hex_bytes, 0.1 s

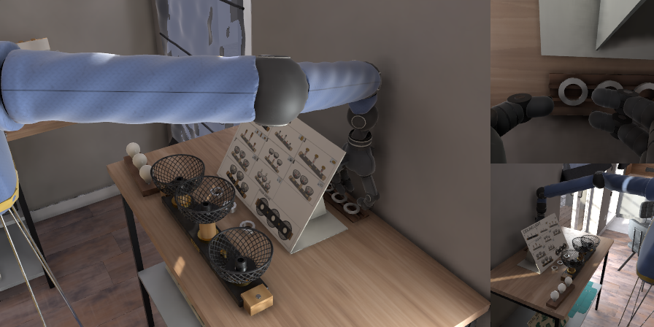R 289 823 1053, 2 100 2, -48 0 88, 42, tips 0 -33 159, 15 32 160, -15 32 160. Base. Camera 877, -1 55 83, 100 2 0

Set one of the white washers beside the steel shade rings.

7F680187A800800800B93800800800800800800800800800800800800
